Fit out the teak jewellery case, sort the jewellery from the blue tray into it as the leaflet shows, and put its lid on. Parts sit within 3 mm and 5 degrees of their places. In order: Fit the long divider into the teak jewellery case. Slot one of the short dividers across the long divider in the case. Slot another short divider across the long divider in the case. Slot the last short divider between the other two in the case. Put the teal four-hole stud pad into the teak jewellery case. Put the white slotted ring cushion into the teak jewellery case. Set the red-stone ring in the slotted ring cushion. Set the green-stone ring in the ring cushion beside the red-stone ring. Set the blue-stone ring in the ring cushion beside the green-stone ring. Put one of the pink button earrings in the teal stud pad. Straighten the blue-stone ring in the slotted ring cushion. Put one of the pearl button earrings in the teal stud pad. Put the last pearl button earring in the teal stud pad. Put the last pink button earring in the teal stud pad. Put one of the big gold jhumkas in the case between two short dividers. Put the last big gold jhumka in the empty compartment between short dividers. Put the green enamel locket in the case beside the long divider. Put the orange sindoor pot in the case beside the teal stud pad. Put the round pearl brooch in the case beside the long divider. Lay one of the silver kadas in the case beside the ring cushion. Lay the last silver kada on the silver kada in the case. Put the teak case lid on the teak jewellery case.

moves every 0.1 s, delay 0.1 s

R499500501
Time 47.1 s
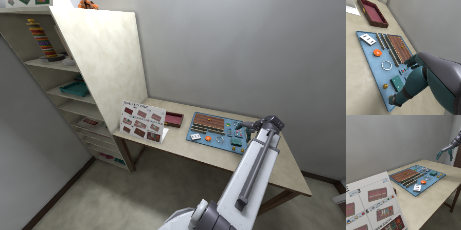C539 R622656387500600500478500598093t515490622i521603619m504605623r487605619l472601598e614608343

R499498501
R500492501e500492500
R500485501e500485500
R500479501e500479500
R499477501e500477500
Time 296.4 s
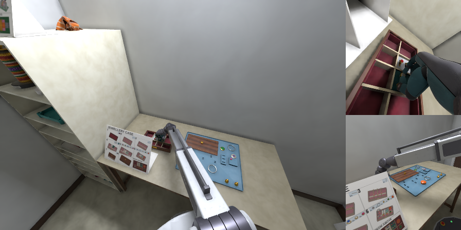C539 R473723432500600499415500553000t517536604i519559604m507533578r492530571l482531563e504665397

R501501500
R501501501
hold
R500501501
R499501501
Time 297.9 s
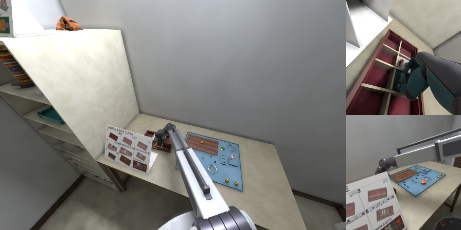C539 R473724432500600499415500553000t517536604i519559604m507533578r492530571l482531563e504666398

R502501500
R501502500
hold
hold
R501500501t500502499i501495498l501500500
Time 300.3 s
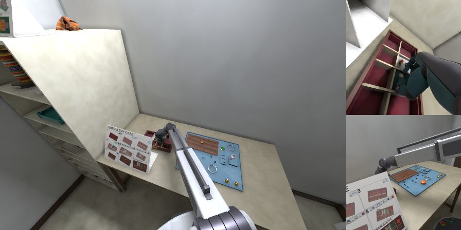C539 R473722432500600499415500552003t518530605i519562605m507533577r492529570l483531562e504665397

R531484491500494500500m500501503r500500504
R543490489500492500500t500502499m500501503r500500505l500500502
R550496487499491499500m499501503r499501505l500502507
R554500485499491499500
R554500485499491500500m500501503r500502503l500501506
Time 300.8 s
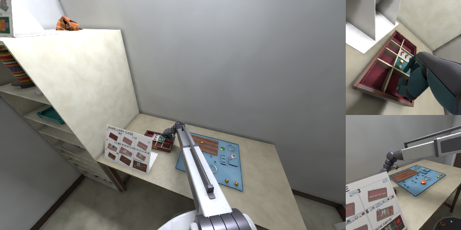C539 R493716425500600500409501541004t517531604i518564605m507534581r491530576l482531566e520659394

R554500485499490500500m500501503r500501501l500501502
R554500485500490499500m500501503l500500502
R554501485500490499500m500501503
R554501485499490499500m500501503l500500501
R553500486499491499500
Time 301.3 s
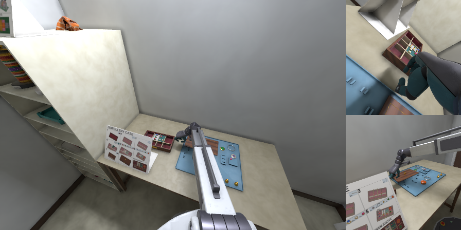C539 R522716416500600500403500525004t517531604i518564605m506536585r491532578l482532570e545659390

R554500486499491499500
R554500485499490499500
R554501485499490499500
R554501486499490499500
R554500486499490499500
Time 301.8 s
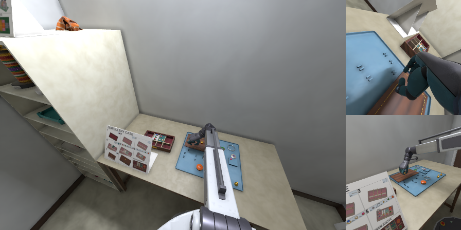C539 R550716408500600500400500507004t517531604i518564605m506536587r491532578l482532570e569658387

R553500486499491499500
R554500485499491499500
R554500485499490499500
R554500485499490499500
R554501485499490499500
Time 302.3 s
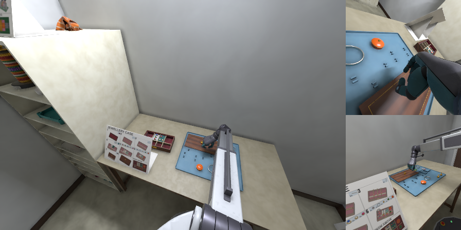C539 R578716399500600501401500490004t517531604i518564605m506536587r491532578l482532570e592658384

R554501485499490499500
R554500486499490499500
R554500486499491499500
R553502485499491499500
R551504486499490498500
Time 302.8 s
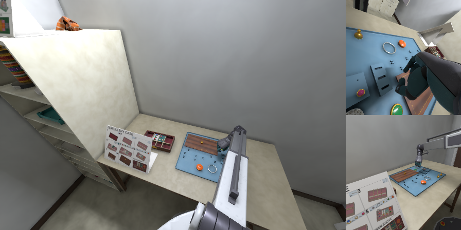C539 R607716390500600501404500472004t517531604i518564605m506536587r491532578l482532570e616659382

R541510489500492498500
R530516493500495499500
R517515496499497499500
R509510498499498499500
R503504500
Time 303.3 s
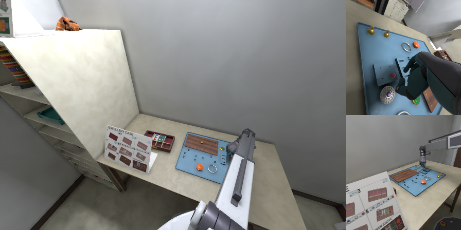C539 R623722385501600500407501462004t517531604i518564605m506536587r491532578l482532570e632663380

hold
hold
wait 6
R499500501
R498500501
hold
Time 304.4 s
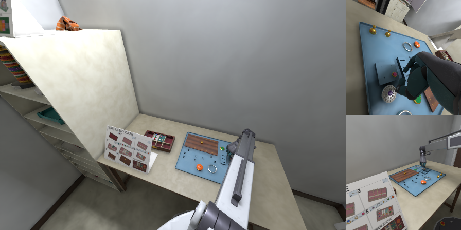C539 R624722385501600500408501462004t517531604i518564605m506536587r491532578l482532570e632664381

hold
hold
R500503497
R500506494
R501510493
R501513493
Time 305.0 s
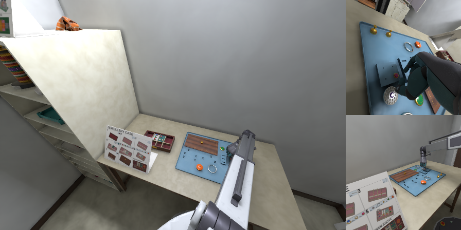C539 R624724383501600500408501462004t517531604i518564605m506536587r491532578l482532570e632665379

R500514496
R499512499
R499508501
R499505501
hold
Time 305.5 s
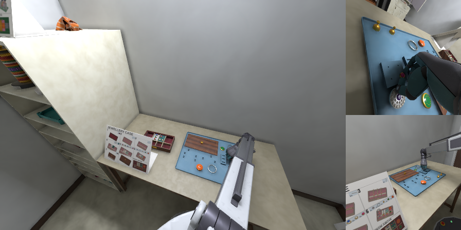C539 R624730382501600500408501462004t517531604i518564605m506536587r491532578l482532570e632671378

R500501500
Ri500501500
hold
Rt500502500i500498499
Rt500505500i500495499
hold
Ri501496500
R499500501t500499500i500499500
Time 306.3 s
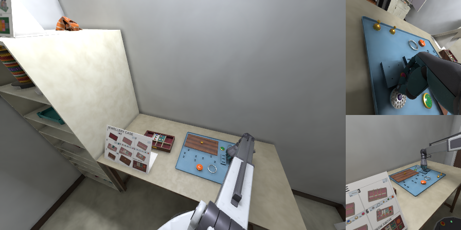C539 R624730381501600500408501462000t517534604i518561604m506536587r491532578l482532570e632671378

Rt501501498i501497498m500499498r500499497l501500499
Rt501502498m500498496r500499496l501499496
R500501501t501504498i501496498m500498496
Rt500504499m500498496r500499496l501499496
Ri500496499m500498496r500499496l501499496
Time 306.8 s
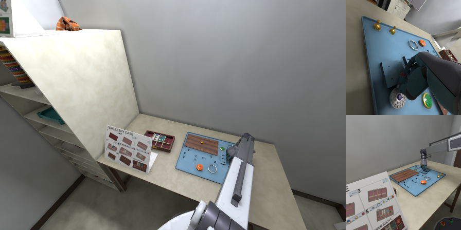C539 R624730382501600500408501462000t518535603i519559603m507535584r491531576l482531567e632671378

Rt500504498m500498496r500499496
Rt500504498m500499496r500499496l501500496
Rm500499496r500499496l501500497
Rm500499496r500499496l501500497
Rm500499496r500499496l501500497
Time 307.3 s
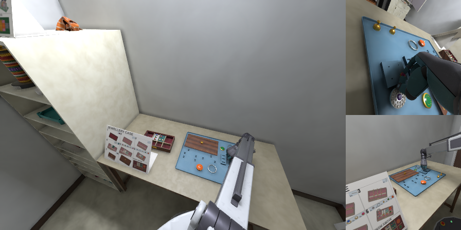C539 R624730382501600500408501462000t518535604i519559603m507532578r492529570l483530561e632671378

R500500501
R499499501i501495498m500500497r500500496
R499497500m500500497r500500496l500501499
R500495500
R500494501
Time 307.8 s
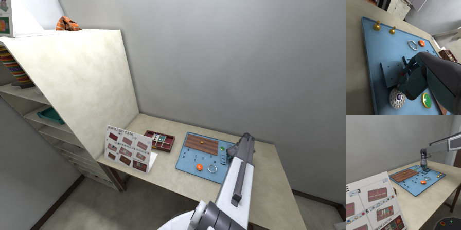C539 R624730381501600500408501462000t518536604i519559604m507532573r492528566l484530557e632671378

R499494501m500501498r500500497
R499494501
hold
hold
hold
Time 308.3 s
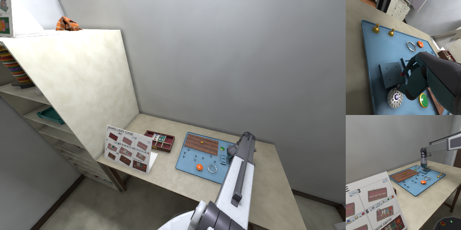C539 R624727382501600500408501462000t518536604i519559604m507532570r492528564l483531556e632668378

R500496500
R499490500
R496481502
R490473504500501500500
R475474510500503500500
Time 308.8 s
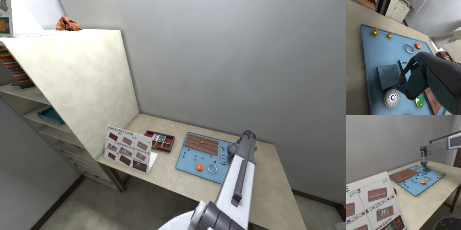C539 R624723382501600500408501462000t518536604i519559604m507532570r492528564l483531556e632664378

R459481516500504500500
R450490520500504501500
R447497521500504501500
R447500521500504501500
R446500522500505501500
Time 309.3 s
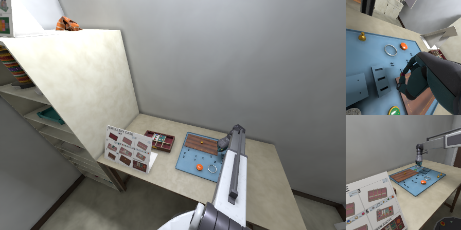C539 R600714391501600500405501468000t518536604i519559604m507532570r492528564l483531556e614657383

R446501522500505501500
R446501521500505501500
R446500521501505501500
R446500522501505501500
R446501522501504501500
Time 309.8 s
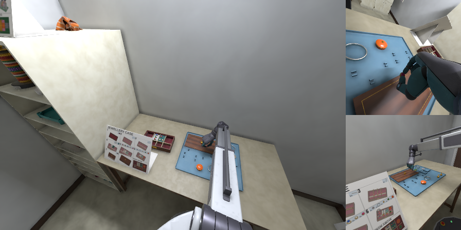C539 R572714403501600500403501477000t518536604i519559604m507532570r492528564l483531556e590657390

R446501522500504501500
R446500522500505501500
R446500522501505501500
R447500521501505501500
R447501521501505501500
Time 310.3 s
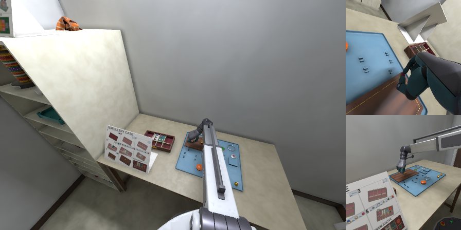C539 R546714413501600499401501484000t518536604i519559604m507532570r492528564l483531556e567657398

R446501522501505501500
R446500522501505501500
R447500522500505501500
R447500522500504501500
R446500522501504501500
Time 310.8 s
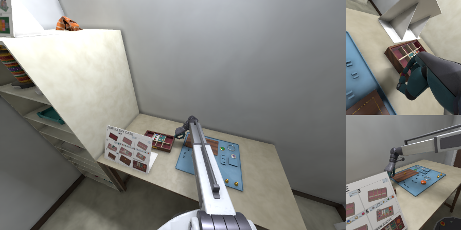C539 R515714426501600499400501493000t518536604i519559604m507532570r492528564l483531556e543657407

R447501521501505500500
R447501521501505500500
R449503521501505501500
R459510517
R473517511501502501500
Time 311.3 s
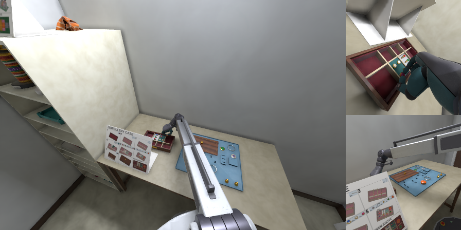C539 R487715437501600499400501502000t518536604i519559604m507532570r492528564l483531556e519658416

R486517506501502501500
R495511503
R500505501
hold
hold
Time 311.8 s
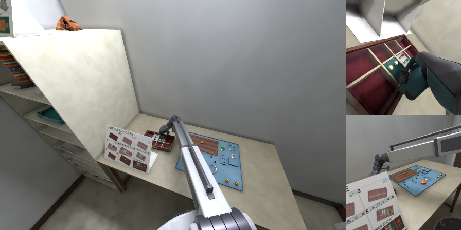C539 R482721439500600500400500503000t518536604i519559604m507532570r492528564l483531556e513663418

hold
hold
hold
Ri501494496
hold
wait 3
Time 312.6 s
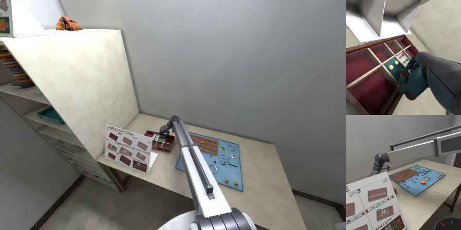C539 R482721439500600500400500503000t518535604i519559604m507532570r492528564l483531556e513664418

R501500500
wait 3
R501501501
R501504501
R501505501499500500500
R500504500
R500503500
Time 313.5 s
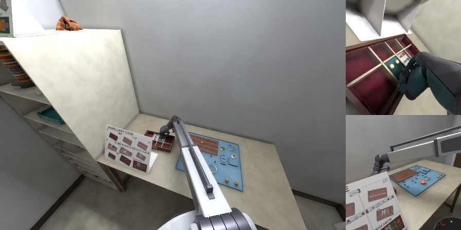C539 R482722439500600500400500503000t518535604i519559604m507532570r492528564l483531556e513665419

R500502500
R501502501
hold
R501501500
R501500500
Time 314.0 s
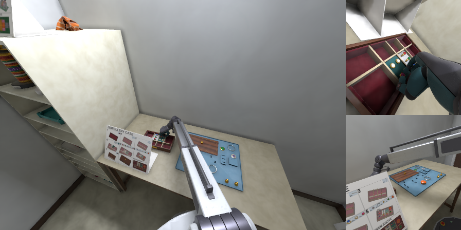C539 R482724439500600499400500503000t518535604i519559603m507532570r492528564l483531556e513666419

R501500501
R500501501
hold
hold
R500501499
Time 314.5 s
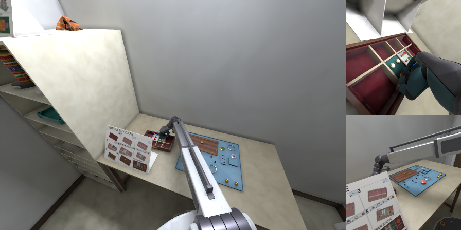C539 R482724439500600500400500503000t518535604i519559603m507532570r492528564l483531556e513666419

R501501499
R502501500
R502500502
R501500502
R500501501
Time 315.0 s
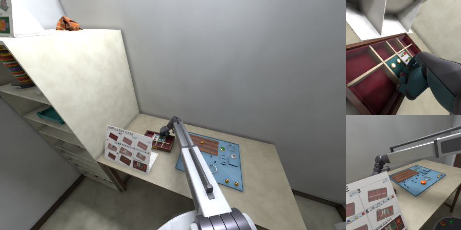C539 R482724439500600500400500503000t518535605i519559603m507532570r492528564l483531556e513666419

R499501500
hold
R501500500
R501501500
R501502500
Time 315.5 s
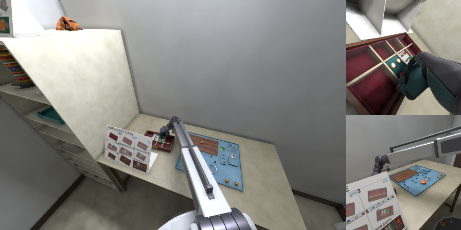C539 R482724439500600500400500503000t518535605i519559603m507532570r492528564l483531556e513667419

hold
hold
Rt499503497i501496498
Rt499501499i500498499r500500499
Rt500499500i500501500r500500501l500500501
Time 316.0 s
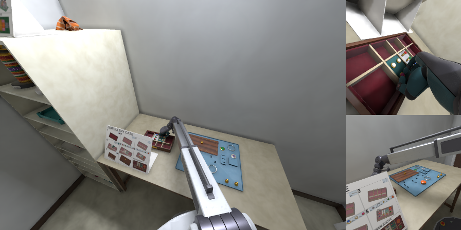C539 R482725439500600500400500503000t518535605i519559603m507532570r492528564l483531556e513667419

Rr499500500l499500500
Ri500501500r500500499l501500500
Rt500498500i499502501m500500502r500500501l500500501
Rm500500504r500500503l500500502
Rm500501506r500499505l500499506
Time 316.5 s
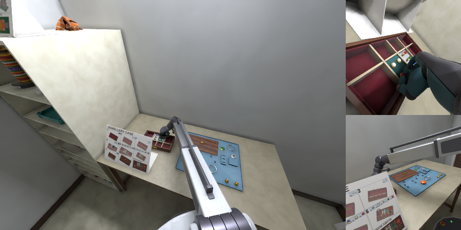C539 R482725439500600500400500503000t518534605i519560603m507532570r492528565l483531556e513667419

Rm500500508r499502508l500500509
Rm500503510r500501506l500500505
Rm500502506l500502508
Ri500501501m499503505r500501503
R501494500t500498500i500504501m499501503r500501503l500501506
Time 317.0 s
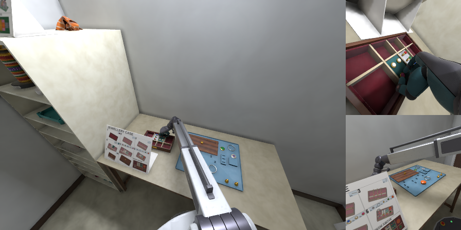C539 R482725439500600500400500503000t518533604i518561604m507534582r492529573l482531565e513667419

R502486499m500501503l500501502
R510480493500500499500m500501503r500501502l500501502
R521479485
R532484477500500499500
R540493471500499499500m500500501
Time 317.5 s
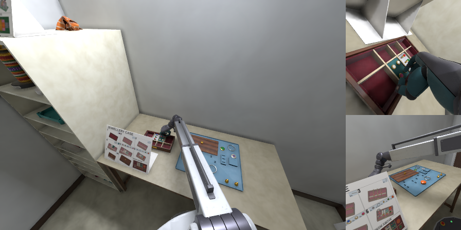C539 R487718436501600500400501503005t518531604i518565605m506536586r492531578l482532570e517660415

R544499469
R545500468499499499500
R545500468499499498500
R545501468
R545501467499499498500
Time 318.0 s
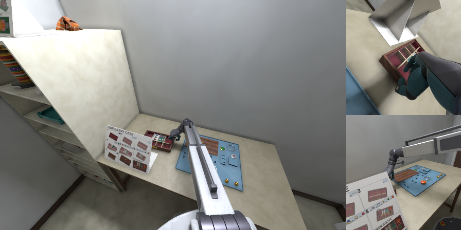C539 R506715421502600500400502502005t518531604i518565605m506536587r492531578l482533570e535657398

R545501467499499498500
R545501468499499498500
R545501468500499498500
R545501468500499498500
R544501468499499498500
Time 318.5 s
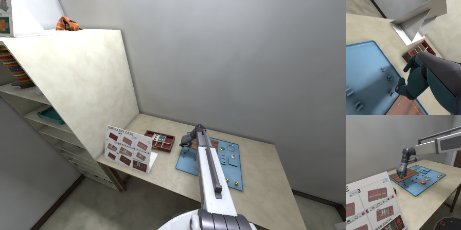C539 R533715401505600501400505501005t518531604i518565605m506536587r492531578l482533570e554657381

R545501468499499498500
R545501468499499498500
R544501468499499498500
R545501468499499497500
R545501468
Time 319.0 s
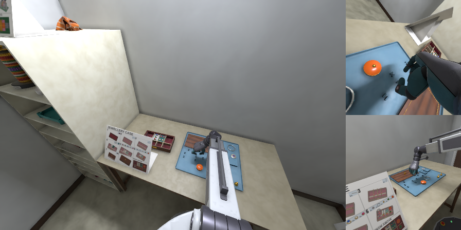C539 R556715383507600501400507499005t518531604i518565605m506536587r492531578l482533570e572656364

R545500468499499498500
R545500469499499498500
R545501469
R545501468499499498500
R545500468499499497500
